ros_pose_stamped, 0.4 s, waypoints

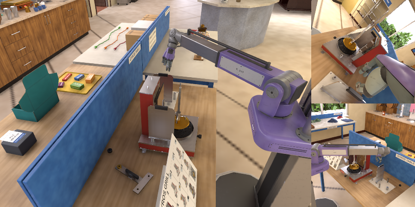R 648 -397 341, 17 0 -99, 0 100 0, 23, tips 15 28 122, 24 66 123, 6 67 123, -8 31 78, -18 32 71. Base. Camera 432 944 1021, 18 -79 -59, -98 -22 -1
pose: {position: {x: 0.6476, y: -0.3973, z: 0.3409}, orientation: {x: -0.002, y: 0.996, z: 0.000, w: 0.084}}
gripper: {position: 0.0233}
thumb: {thumb_x: 0.0154, thumb_y: 0.0283, thumb_z: 0.1221}
index: {index_x: 0.0237, index_y: 0.0663, index_z: 0.1234}
middle: {middle_x: 0.0063, middle_y: 0.0667, middle_z: 0.1229}
ring: {ring_x: -0.0084, ring_y: 0.0314, ring_z: 0.0781}
little: {little_x: -0.0185, little_y: 0.0323, little_z: 0.0705}
base: {forward: 0.0000, left: 0.0000, turn_left: 0.000}

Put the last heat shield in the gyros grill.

pose: {position: {x: 0.6473, y: -0.3980, z: 0.3407}, orientation: {x: -0.002, y: 0.996, z: 0.000, w: 0.084}}
gripper: {position: 0.0235}
thumb: {thumb_x: 0.0155, thumb_y: 0.0281, thumb_z: 0.1221}
index: {index_x: 0.0237, index_y: 0.0668, index_z: 0.1234}
middle: {middle_x: 0.0063, middle_y: 0.0661, middle_z: 0.1228}
ring: {ring_x: -0.0085, ring_y: 0.0314, ring_z: 0.0769}
little: {little_x: -0.0176, little_y: 0.0319, little_z: 0.0702}
base: {forward: 0.0466, left: -0.0154, turn_left: -0.003}
